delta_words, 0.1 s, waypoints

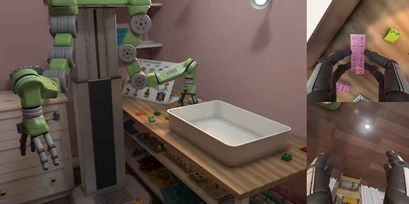R -389 469 874, 0 100 0, 75 0 -66, 126, tips 18 -74 147, 18 74 147, -18 74 147, -18 -74 147. L 198 569 1637, -4 99 -12, -92 1 38, 25, tips 19 20 146, 18 -21 146, -18 -21 146, -18 20 146. Base. Camera 627, 0 30 95, 100 1 0

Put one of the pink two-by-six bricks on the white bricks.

R right 1 L left 1 cw 1 close 14t500474488i500537481m500537481r500464481
